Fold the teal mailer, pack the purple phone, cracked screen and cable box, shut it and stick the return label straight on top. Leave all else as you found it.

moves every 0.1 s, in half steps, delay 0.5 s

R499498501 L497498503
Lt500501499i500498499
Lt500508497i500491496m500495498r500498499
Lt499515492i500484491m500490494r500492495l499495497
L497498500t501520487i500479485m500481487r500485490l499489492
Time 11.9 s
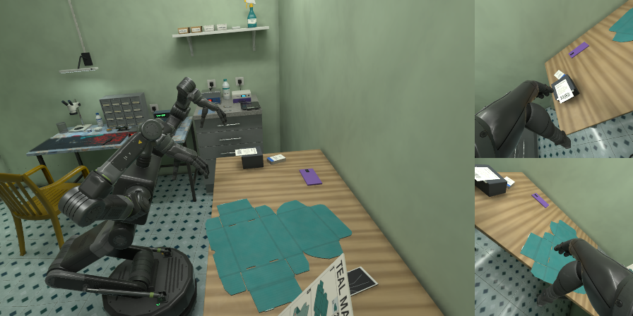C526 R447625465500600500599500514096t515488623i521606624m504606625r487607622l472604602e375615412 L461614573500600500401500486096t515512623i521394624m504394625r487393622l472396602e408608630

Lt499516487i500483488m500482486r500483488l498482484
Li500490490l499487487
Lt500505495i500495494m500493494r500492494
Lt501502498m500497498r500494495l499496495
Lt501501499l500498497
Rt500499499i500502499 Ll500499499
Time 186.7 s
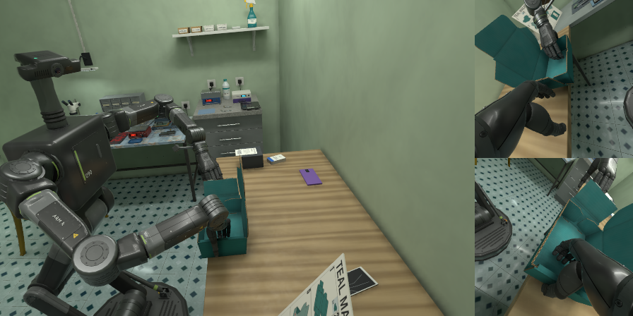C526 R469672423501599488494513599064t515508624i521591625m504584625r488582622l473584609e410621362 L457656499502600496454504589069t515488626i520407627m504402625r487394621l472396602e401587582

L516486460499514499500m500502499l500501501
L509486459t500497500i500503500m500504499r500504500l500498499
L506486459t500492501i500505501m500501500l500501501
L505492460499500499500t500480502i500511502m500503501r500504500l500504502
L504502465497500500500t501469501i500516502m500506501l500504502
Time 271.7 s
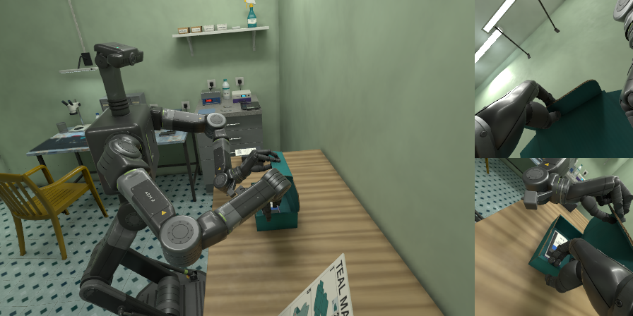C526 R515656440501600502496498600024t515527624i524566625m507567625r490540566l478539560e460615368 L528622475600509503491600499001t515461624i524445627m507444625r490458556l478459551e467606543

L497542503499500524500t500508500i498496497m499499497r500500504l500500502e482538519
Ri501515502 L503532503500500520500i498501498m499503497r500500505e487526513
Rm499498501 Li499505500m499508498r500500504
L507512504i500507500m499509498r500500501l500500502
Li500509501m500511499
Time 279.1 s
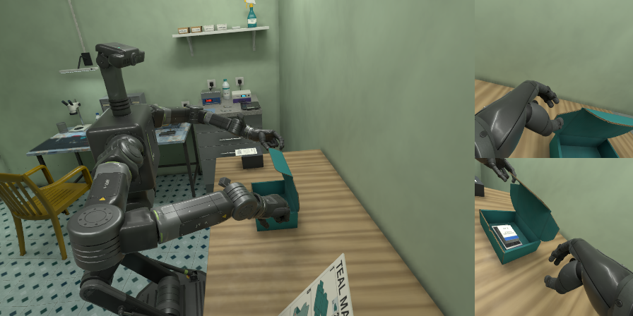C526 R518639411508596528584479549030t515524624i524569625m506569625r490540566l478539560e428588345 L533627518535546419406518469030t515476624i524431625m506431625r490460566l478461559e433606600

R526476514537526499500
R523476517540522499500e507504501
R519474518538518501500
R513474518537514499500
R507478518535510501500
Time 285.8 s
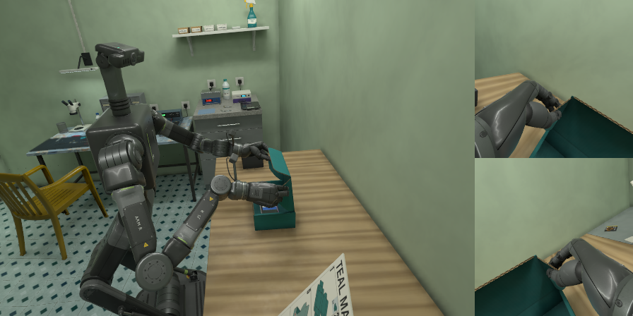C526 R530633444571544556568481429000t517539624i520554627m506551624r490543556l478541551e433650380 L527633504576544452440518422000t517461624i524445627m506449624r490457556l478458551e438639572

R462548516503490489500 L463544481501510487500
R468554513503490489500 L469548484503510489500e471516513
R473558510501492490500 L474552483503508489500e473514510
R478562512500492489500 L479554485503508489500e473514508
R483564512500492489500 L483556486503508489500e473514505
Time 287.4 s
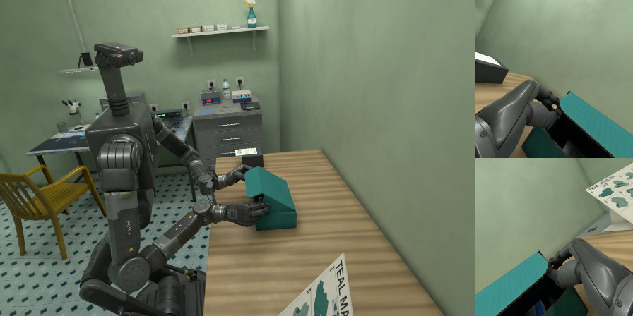C526 R513651447588518543547468418000t519541624i522558628m506554625r490543556l478541551e409659388 L511652500592519465461531414000t518459624i527440628m505448624r490457556l478458551e425652565

Lt499502499i499498499m500497500
Rt501524489i499481493 Lt498508501i498492499m500491501r500502504l500501503
Lt498510501i498492498m500487501r500501504
Lt498508501i498495497m502487501r500502507l501502506
Rt496525489i491483493m500496498 Lt498505500i498500497m502493500l500501504
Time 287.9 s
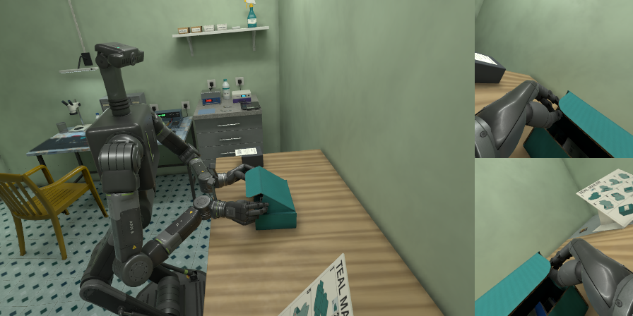C526 R512651447593518532536472411000t518541624i521556627m506552625r490543556l478541551e408663398 L511652500589521460456531416004t519462625i527437628m504447624r490457556l478458551e425651568

L486494509t499504500m502497500r500500503l500500503
L459484525500502503500t499504500i499500499r500500502l500500502
R499500501500500500500t498527487 L447474538503504506500t499507500i500497501m500496500r500500502e470482554
L454468542509508508500t500511500i501492502m500491500e476470565
L472460543514512514500t500515499i501487501m500486500r500500502l501500501e488456569
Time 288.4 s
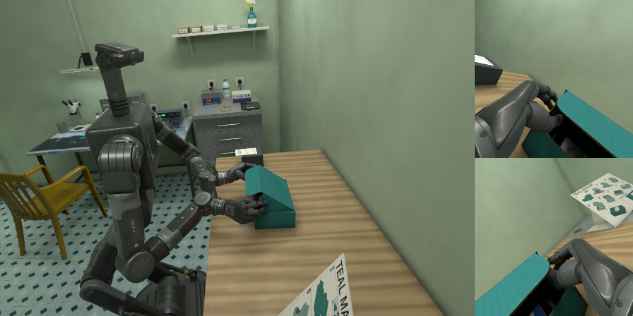C526 R512651447594520527532475409000t523538624i530553626m505547622r490543556l478541551e407664401 L511651500588522458453531417024t517471625i524428626m504434625r490459560l478460554e425650570

Rt498525489 L491456544520516519500t500517500i501484501m500483500e497442572
L505454532523518522500t500516500i500485500m500484500e509436562
Rt497526488m500495498 L510460515526518522500t500511500i500490500l500501501e521438545
L511466497526520522500
L512472484524520524500
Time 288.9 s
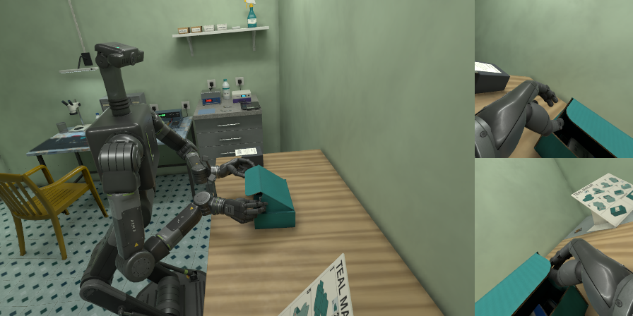C526 R512651448594519528532475409000t520539624i522554627m506550624r490543556l478541551e407664402 L502647506586526456450532420037t515479625i523426625m506427625r490459565l478460558e420647579

L512476476526520525500
L512478467524518524500
L514480463526518522500
L515482459526518525500
L515484456526520525500e567452471
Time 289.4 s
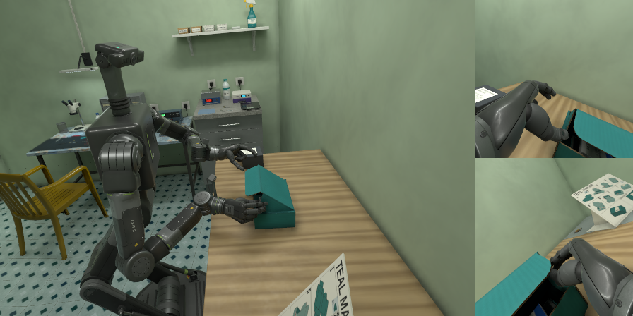C526 R512651448594519527532474409000t520540624i522554627m506550624r490543556l478541551e407664402 L502638512572550452433535435078t515500625i524407626m506407625r490459566l478461560e423632592

L513484452526520525500e567450465
L515486450527520524500e566452458
L515488447526518522500e563454449
L515492447524518524500
Ri498484493m500496498 L513492446524518524500
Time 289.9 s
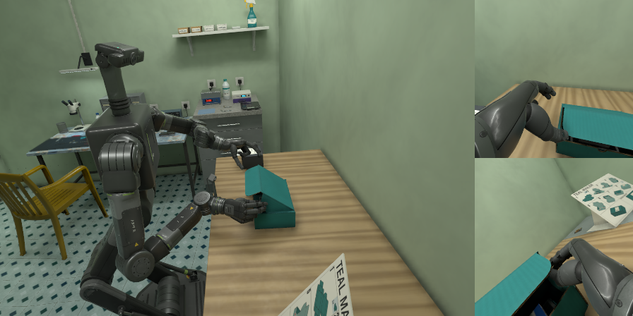C526 R512651448594519527532474409000t520540624i522554627m506550624r490543556l478541551e407664402 L504634504552573455416532455079t515500624i524406625m506406625r490459566l478461560e437623589

L513494443524520524500
L513498440524520524500
L512506439526518522500
L510514432526518522500
L510522423526518522500e537470405
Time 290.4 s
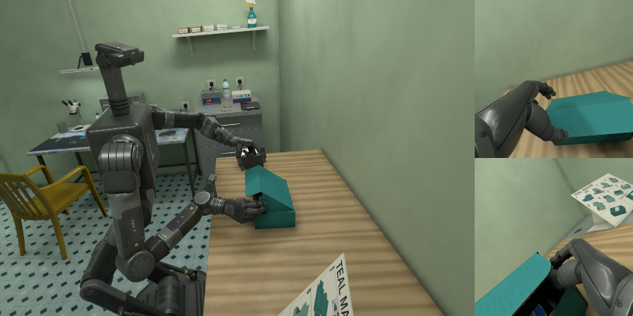C526 R512651448594520527532475409000t520540624i522554627m506550624r490543556l478541551e407664402 L506632492528590467405521476079t515500624i524406625m506406625r490459566l478461560e453611578

L510530418524520524500
Rt496526487i495483493m499497499 L506526433519516518500
L502514466510508510500
hold
hold
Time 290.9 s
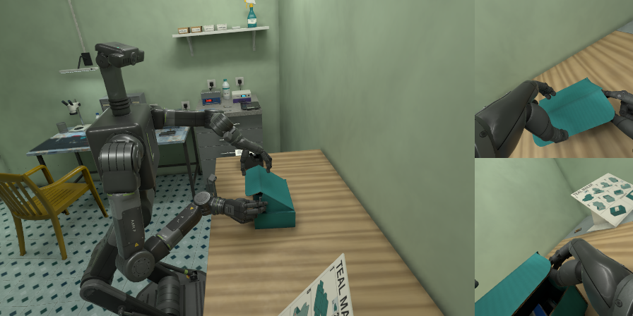C526 R512651448594520527532475409000t521540624i524554627m507550624r490543556l478541551e407664402 L509633477505599486400504496079t515500624i524406625m506406625r490459566l478461560e464603559

Ri500483494m500495498
hold
hold
L500498500
R500500503 L501498501
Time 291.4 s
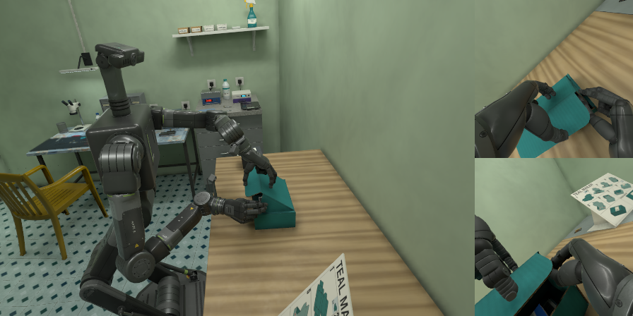C526 R512651448594519528532475409000t519541624i520555627m506551625r490543556l478541551e407665402 L509638465491600500401491506079t515500624i524406625m506406625r490459566l478461560e469599543

hold
hold
hold
R497498503496490501500t498514495i499491497m500498499 L499510507500502500500t500499500
R494498503493484502500t500501500i500501500m500499500 L497518511499504499500t500488501i500505501m500506500r500500499l501499499
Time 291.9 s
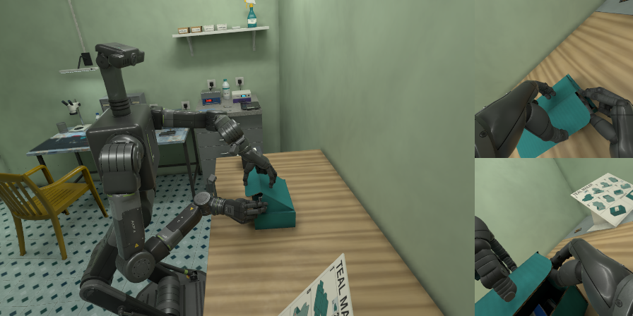C526 R512651448594519527532475409000t520540624i523554627m506551625r490543556l478541551e407665402 L510638465491600500401491506079t515500624i524406625m506406625r490459566l478461560e469599543

R494498503494486500500t500499500m500501500 L496516510t500498500i500502500m500502500r500501500l501500500
R496496504t499499500i499501500m500502500 Lt500493500i500503500m500503500r500500499
Rt499498499i499501500m500503500 Lr500500498l500500499
Rt499498499i499502500m500504500
Rt497491499i500509498m500510500r500499502l500500502 Lr500500498l500499498
R494496500t497496500i500506498m500504500l500499503 Lr500500498
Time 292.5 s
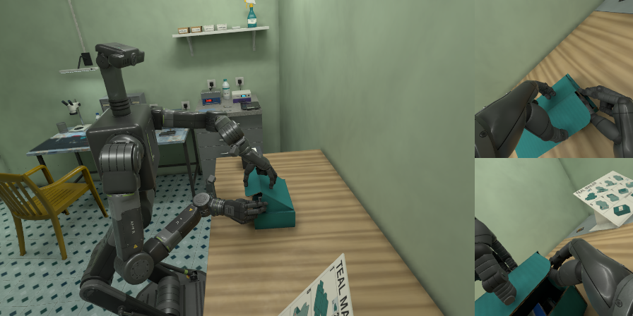C526 R511651448593521532537473411000t521539624i524556627m507551625r490543556l478541551e407664399 L510640465491600499401491507075t515498625i524407626m506407625r490459566l479461560e468600544

R472488489t496493501i500508498m500507500r500498506e484490479 Ll500500498
R449482478499500501500t497495501i501503500m500505501r500500504l501498505e465482461 Lr500499498l500500498
R454482470496494501500t498490500i501506500m500510500r500499503l501500504 Lr500499497l500500498
R477486466490488502500t499486500i501510500m500513500r500500502l500500503 Lt500499500l501499498
R508492466483480500500t499485500i500513500m500515500r500500502l500500502 Lt500501500i500501500m500501500r500499498
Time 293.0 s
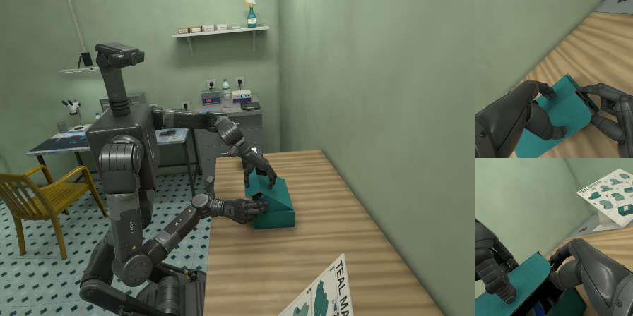C526 R511651448592521534539472412008t520535623i523559627m507556625r490542557l478541551e407663397 L510640466492600499401492508069t515493625i524409626m507409625r490460564l479461558e468601545

R529496467477472500500t499491500r500500502 Lt500503500i499500500r500500499
R540498467476470499500r500500502 Li500499500m499500500r500500501
R542500468476470499500r500500502l501500501 Lt500503500l500501501
R541500475475470500500r500500502e544428426 Lt500501500r500501502l500501502
R541500484475468500500e547428434 Lt500496500i500502500m500502500r500500501l500500501
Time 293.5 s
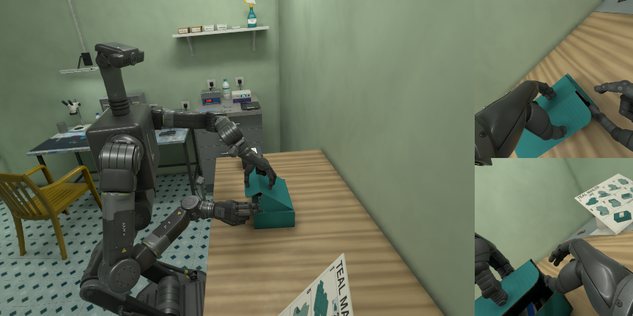C526 R503648443590523537543470415033t516522624i524570625m507569625r490541562l478540557e401658387 L509640466492600499401492508069t515492625i524409626m507408625r490459561l479460555e468601545

R539502491475468500500 Lr500500499
R538504495475470500500 Lr500500499
R535502498475470500500
R535502501475470500500 Ll500500499
R534504502475470500500 Lr500499499
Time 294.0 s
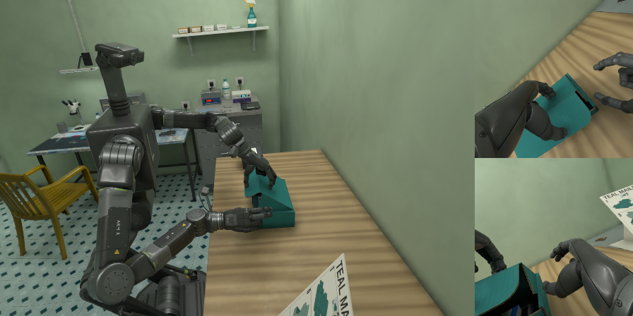C526 R512649435578532553562454436052t515513624i524580625m507580625r490541565l479539559e410642366 L509641466492600499401492508073t515496625i524408626m506408625r490459561l479460555e468601545

R535504504475470500500 Lt500496500i500504500m500505500r500499498l500500498
R535504506475468500500 Lt500497500
R534502508476470502500 Lt500499500i500503500m500504500r499500500l501500500
R533502509476470502500 Li500501500m500502500r500501501l501500501
R534502511476470499500 Lt500501500r500501502l501500502
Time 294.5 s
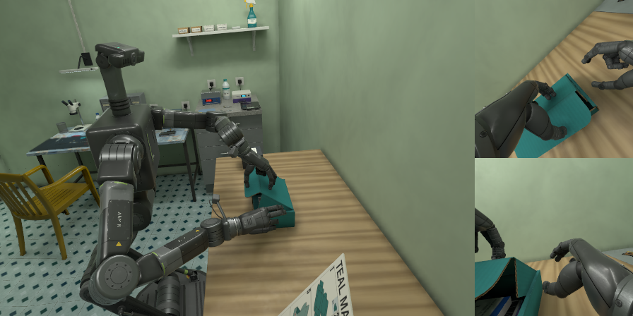C526 R521650434562545564576444466052t515513624i524580625m507580625r490541566l479540559e420629356 L510641466492600499401492508070t515493625i524409625m506408625r490459561l479460555e468601545

R533504512476468499500 Lt500501500r500501502l500500502
R531504514475470500500 Lr500500502
R531502514475470500500 Lt500501500m500501500r500500502l500501502
R531502514475470500500 Lr500500502
R529504517475468500500 Lt500501500
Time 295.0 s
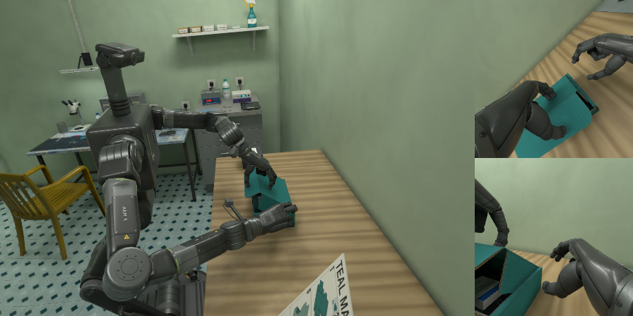C526 R529653435544560567581441500052t515513624i524580625m507580625r490541566l479540559e429624355 L510641466492600499401492508067t515493625i524410625m506410625r490459560l479460554e468601545

R530502518476470499500 Lt500501500r500500501l500500501
R530502518476470499500
R526504519475470500500 Lr500500501
R524504521475470500500
R523502522475470500500
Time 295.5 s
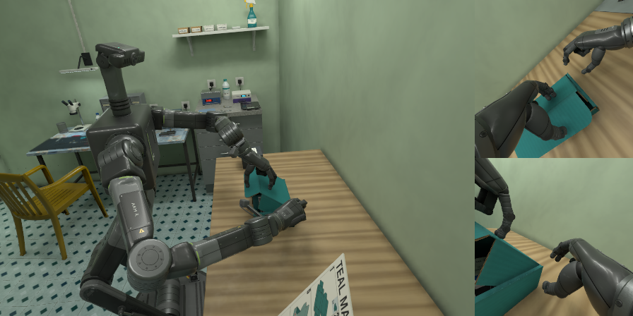C526 R537655438526574562576445534052t515513624i524580625m507580625r490541566l479540559e442623360 L510641466492600499401492508068t515493625i524410625m506410625r490459563l479461557e468601545

R520502522476470499500
R519502524476470499500
R516502527475468500500
R510502530475468500500
R503502534475470500500
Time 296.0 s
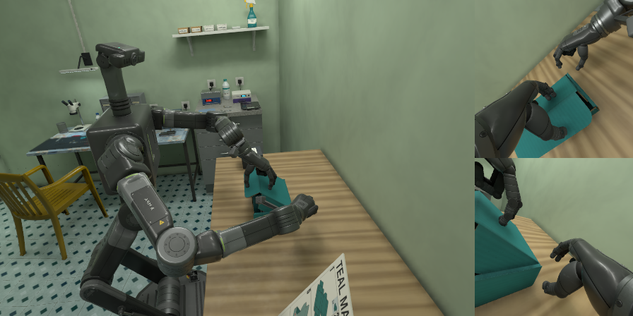C526 R544657442511586549563456564052t515513624i524580625m507580625r490541566l479540559e456622369 L510641466492600499401492508069t515494625i524410625m506410625r490459564l478461558e468601545

R498502537476470499500
R492498543476470499500
R485498547475470500500
R480500550473470499500
R480500547476472499500
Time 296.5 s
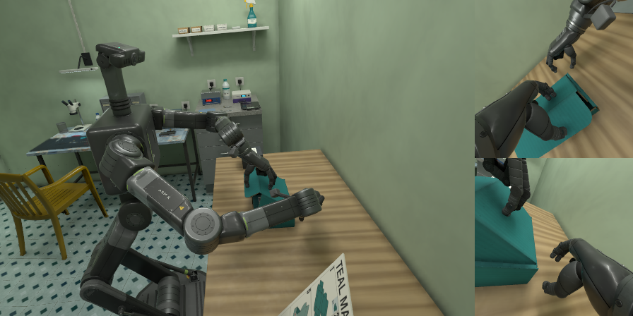C526 R549659447499595531541472587052t515513624i524580625m507580625r490541566l479540559e470618383 L510641466492600499401492508069t515494625i524410625m506410625r490459564l478461558e468601545

R486498529484482499500
R493498513494492500500
hold
hold
hold
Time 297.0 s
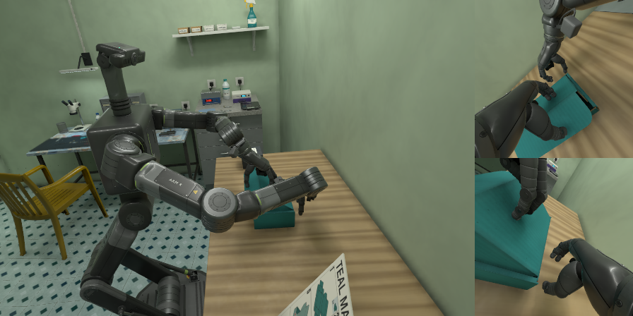C526 R547660457494599509517492598052t515513624i524580625m507580625r490541566l479540559e480613396 L510641466492600499401492508069t515494625i524410625m506410625r490459564l478461558e468601545

hold
hold
R496496501
hold
hold
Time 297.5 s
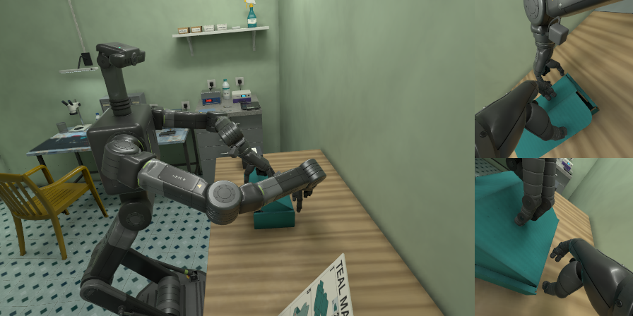C526 R546660460493600502508499600052t515513624i524580625m507580625r490541566l479540559e482611400 L510641466492600499401492508069t515494625i524410625m506410625r490459564l478461558e468601545

hold
R490500502 L494500503501500499500
R482502502 L490502504501502496500
R477504500
R480504500500502500500 L494502503500500497500t500499500m500502500
R486502503 L497504503500500486500t500493500i500504500m500504500r500500499
L500510503501500473500m500504500l501500499
L500510503501502467500t500492500i500504500m500504500
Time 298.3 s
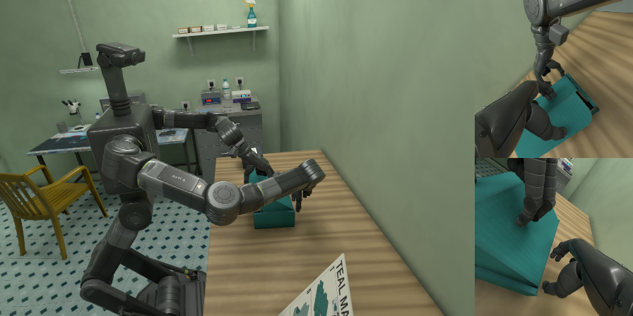C526 R544661460493600502508499600052t515513624i524580625m507580625r490541566l479540559e481612399 L509641466493600500401493508069t515494625i524410625m506409625r490459564l478461558e468601545

Rt501501500i502501500 L500508503501502467500t500492500i500504500m500504500r500500499
L501506501501502467500i500504500m500504500
L501506501501502470500t500493500i500504500m500504500e499504504
Rt501501501 L503506500501502473500t500493499i500503500
Ri502501500 L504506501501502473500t500493499i500503500m500503499
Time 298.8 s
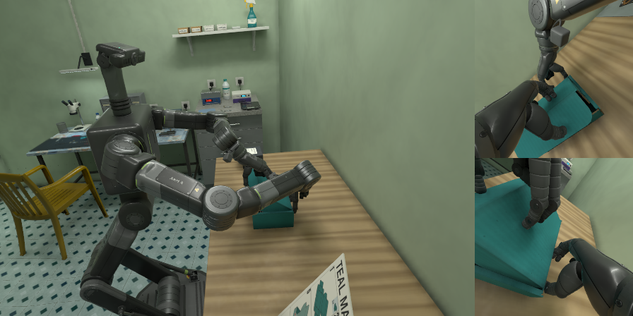C526 R542661460493600502509499600052t514513624i523580625m507580625r490541566l479540559e480613396 L509643466506600500401505509064t515492625i524413625m506413625r490459564l479461558e468602547

L501508501501502473500t500493499i500503500m500503499
L500510503502500472500t501493500i500503500m500503500
Rt501500500 L494520503502500466500
L490528502502500466500t500497500e494524492
Rt502500499 L484532502501500476500t500498500e494522492
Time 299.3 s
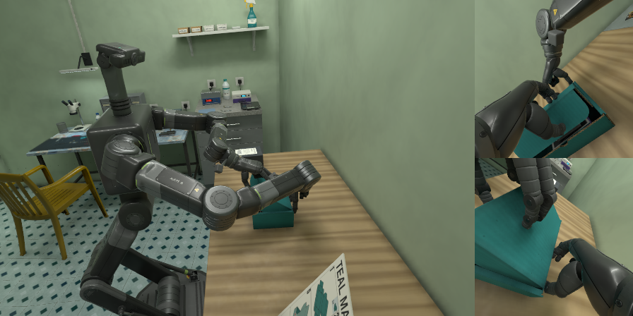C526 R542661460493600502510498600051t514513625i523580625m507580625r490541566l479540559e480613396 L511644466530595501405530511053t515487624i524419625m506419625r490459563l479461557e467604548

L484526502
L487518502499498510500t500499500
L492506503498498528500t500501500i500501500
L493500502496498538500i499500500m500499500
Rt501499500 L493500502498500540500t500499500i500499500m500499500e504484507
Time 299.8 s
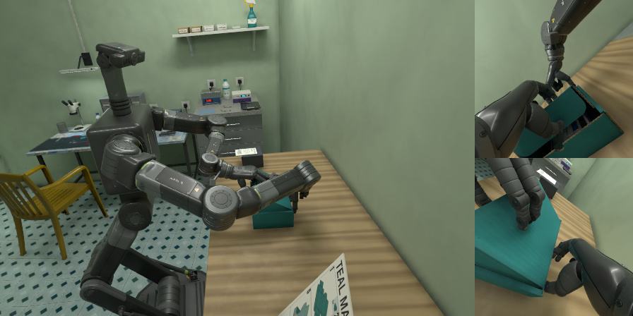C526 R542661460493600502510499600051t515514625i523580625m507580625r490541566l479540559e480613396 L510649466553585502416552512045t515482624i524421625m506422625r490459563l479461557e466609548

L493502502498500540500t500501500i500498500m500498500
Ri502501501 L494506503498500540500t500501500
L496510501498500540500
Rt500500501 L499514501498502540500m500501500
Rt499500500i501501500 L500514503499502538500
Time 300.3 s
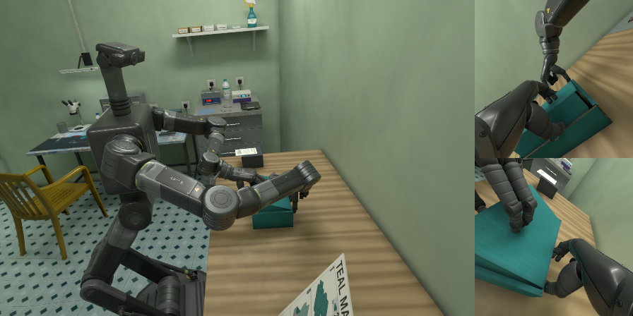C526 R542661460493600502510498600051t516514624i524580625m507580625r490541566l479540559e480613396 L508652466539592501408538510049t515484624i523419625m506420625r490459563l479461557e465610548

L500512503499500538500
Ri500501500 L500506500499500524500i500501500m500501500
L497504500
Lm500501500
Ri500500499 Li501502500
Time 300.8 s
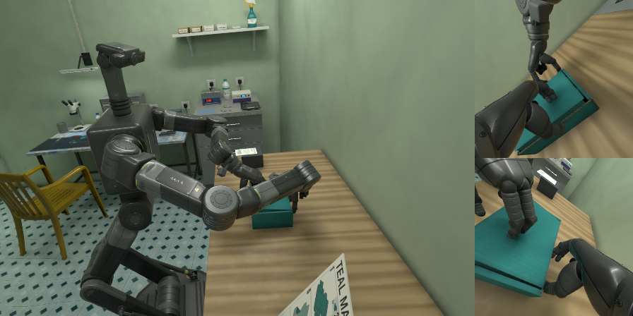C526 R542661460493600502509498600052t516513624i525580626m507580625r490541566l479540559e480613396 L506654466506600500401506510052t515485624i524417625m506418625r490459563l479461557e466609548

hold
R501480501i500501499 L496484501t500495500i500506500m500504500r500500503l500500502
R507448504 L497454503t500490500i500511500m500510500e507472501
R499428501500504497500t500506500i500494500m500494500 L495438517500500494500t500489500i500512500m500511500l500500502e507464515
R477432495503512494500t500511500i499488500m500489500 L487448540500498489500t500490500i500511500m500511500
R449454484506522494500t500512500i499488500m500488500 L477474567501496482500t500498500i500505500m500503500
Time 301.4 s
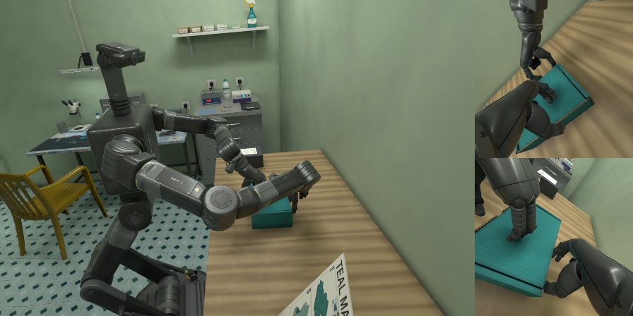C526 R542662460493600502509499600052t515513624i524580626m507580625r490541566l479540559e480613396 L506656466492600499401492510052t515485624i524416625m506419625r490459563l479461557e466609547

R425472477508530491500t500510500i500489500m500493500 L470494588500496475500t500498499i499501500m500501500r500500499l500500499
R410492475510534490500t500504500i500497500m500495500 L466508601501496470500t500501500i500501500m500501500r500501500l500500501
R403496476510534490500t500502500i500497500m500497500 L466510607499496469500t500498500i500504500m500504500l500500501e451512605
R419496483510526493500t500503500i500498500 L466510607499496469500t500498501r500500501e442508603
R456496494506514497500i500498500m500498499r500500499 L466512607499496469500t500501500i500499500m500499500e432510599
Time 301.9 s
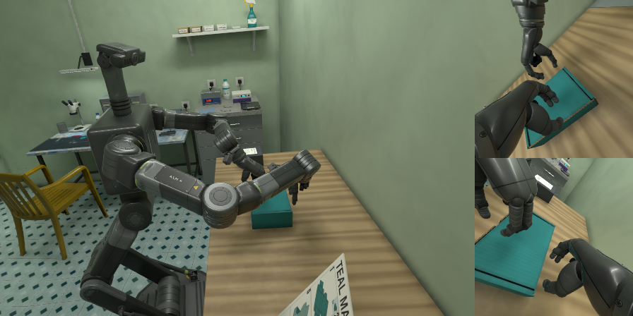C526 R541651460495600502512498599042t515518624i524575625m507574625r490541566l479540559e480609392 L505647470495600499401495510028t515474624i524430625m506431625r490459566l479461559e467604551

Rt500501500m500499500r500499500 L468514605501496470500t500495499i500502500m500502500r500500499l500500499e424514593
Rt500502500m500498500 L469516609501496470500t500498500m500501500r499500500e411514592
Rt500507498i499497499m499496499r500500499l500500499 L469514607501496470500t500497500i500502500m500501500e402510589
Rt500502500i500500501m500499500r500501500l500499500 L466514607499494469500t501493498i499504499m500503499r500499498l501500498e391506584
Rt500498501i500500501m500502501r500500501 L466512604499494469500t500499500i500501500m501500500r501500500l501500500e384502577
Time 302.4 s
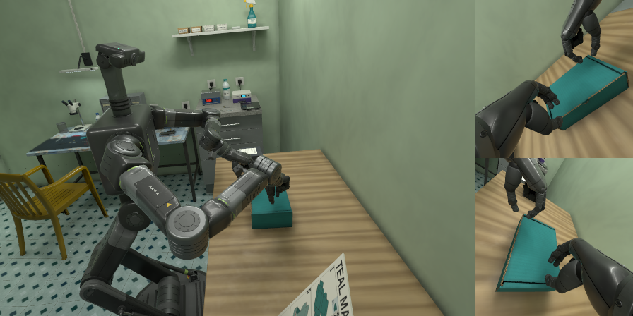C526 R521647454505599510538489592023t515527624i524565625m507565625r490541566l479540559e462609368 L498648494521598499402521506022t515472624i524435625m506435625r490460566l479461560e456606576

Rt500496501m500503501r500500501l500500501 L465512605499496469500t500496499i500503499m500502499r500500499l500500499e375494569
L466512604501496467500t499504502i500499501m500499501r500500501l500500501e375490557
L468514605501496467500m500500501e382480544
L469514607501496467500e392472534
L469514607499496469500
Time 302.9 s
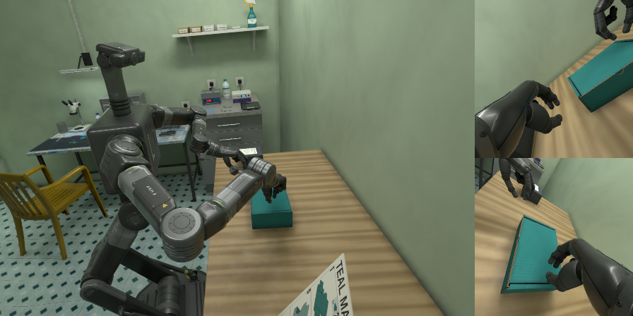C526 R520648454505599511540488591014t515533623i523563625m506562624r490540565l479539559e461608366 L492651521546589501411546503016t515468624i524437625m506436625r490460566l479461559e433609599

L469514604499496469500
L469516604501496467500
L471514602501496467500
L471514602499496469500
L477510578500498475500
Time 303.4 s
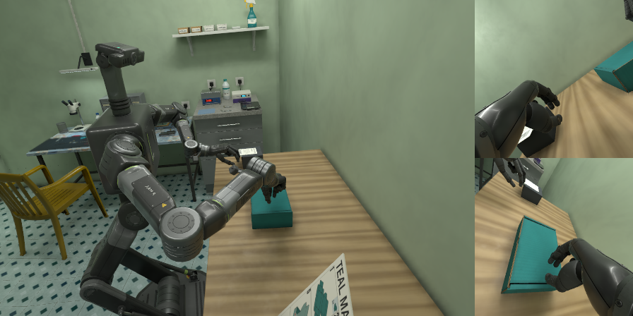C526 R520647454505599511540488591020t515529624i523564626m506564626r490540566l478539560e461608366 L485654548568573503427568499017t515469625i523437626m506437625r490460566l479461559e403605613

L488504541
hold
hold
hold
hold
